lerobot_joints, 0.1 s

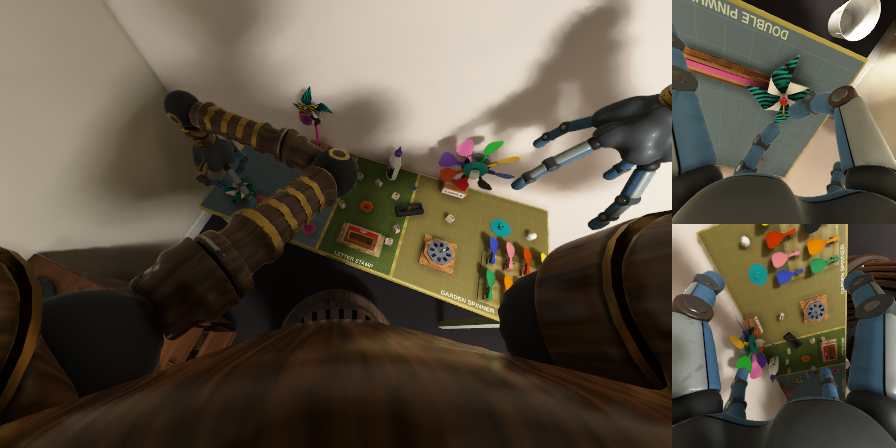R joints 106 95 -73 132 105 -99 -67, 376 -530 358, 0 1 -100, -8 100 1, 195, tips 0 -110 179, 110 0 179, 0 110 179, -110 0 179. L joints -43 69 92 111 -69 -96 -116, 613 348 101, 0 0 -100, -65 76 0, 25, tips 0 22 163, 146 0 158, 0 -22 162, -146 0 158. Torso joints 271. Camera 96 -7 761, 43 -2 -90, -5 -100 0
{"right_j1.pos": 106.1, "right_j2.pos": 94.7, "right_j3.pos": -73.0, "right_j4.pos": 131.5, "right_j5.pos": 105.2, "right_j6.pos": -99.3, "right_j7.pos": -67.0, "right_grip.pos": 100, "right_thumb_x.pos": 0.0, "right_thumb_y.pos": -109.6, "right_thumb_z.pos": 179.1, "right_index_x.pos": 109.8, "right_index_y.pos": 0.0, "right_index_z.pos": 179.0, "right_middle_x.pos": 0.0, "right_middle_y.pos": 109.8, "right_middle_z.pos": 179.0, "right_ring_x.pos": -110.1, "right_ring_y.pos": 0.0, "right_ring_z.pos": 179.0, "left_j1.pos": -43.1, "left_j2.pos": 69.2, "left_j3.pos": 91.6, "left_j4.pos": 111.1, "left_j5.pos": -69.5, "left_j6.pos": -95.9, "left_j7.pos": -116.5, "left_grip.pos": 13, "left_thumb_x.pos": 0.0, "left_thumb_y.pos": 22.3, "left_thumb_z.pos": 163.1, "left_index_x.pos": 145.7, "left_index_y.pos": -0.1, "left_index_z.pos": 157.9, "left_middle_x.pos": -0.1, "left_middle_y.pos": -21.8, "left_middle_z.pos": 162.4, "left_ring_x.pos": -145.7, "left_ring_y.pos": 0.0, "left_ring_z.pos": 157.7, "t1.pos": 270.6}

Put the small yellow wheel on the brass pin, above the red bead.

{"right_j1.pos": 106.1, "right_j2.pos": 94.7, "right_j3.pos": -72.9, "right_j4.pos": 131.5, "right_j5.pos": 105.2, "right_j6.pos": -99.3, "right_j7.pos": -67.0, "right_grip.pos": 100, "right_thumb_x.pos": 0.0, "right_thumb_y.pos": -109.6, "right_thumb_z.pos": 179.2, "right_index_x.pos": 110.1, "right_index_y.pos": 0.0, "right_index_z.pos": 179.1, "right_middle_x.pos": 0.0, "right_middle_y.pos": 110.1, "right_middle_z.pos": 179.1, "right_ring_x.pos": -110.0, "right_ring_y.pos": 0.0, "right_ring_z.pos": 179.1, "left_j1.pos": -43.0, "left_j2.pos": 69.3, "left_j3.pos": 91.3, "left_j4.pos": 111.0, "left_j5.pos": -69.8, "left_j6.pos": -96.1, "left_j7.pos": -116.5, "left_grip.pos": 13, "left_thumb_x.pos": 0.0, "left_thumb_y.pos": 22.5, "left_thumb_z.pos": 163.2, "left_index_x.pos": 145.6, "left_index_y.pos": -0.1, "left_index_z.pos": 158.0, "left_middle_x.pos": -0.1, "left_middle_y.pos": -21.4, "left_middle_z.pos": 162.4, "left_ring_x.pos": -145.0, "left_ring_y.pos": 0.0, "left_ring_z.pos": 158.4, "t1.pos": 270.8}
